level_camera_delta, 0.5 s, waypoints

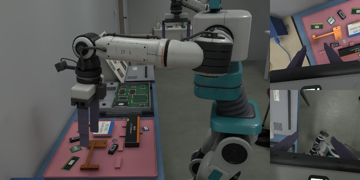R 232 284 1538, 0 100 0, 100 0 -4, 128. L -147 377 650, -9 100 1, 20 1 98, 69. Base. Camera 503, -1 35 94, 100 4 0

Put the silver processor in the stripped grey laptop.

R500500500501500500500 L487534553511462490500 B500500500
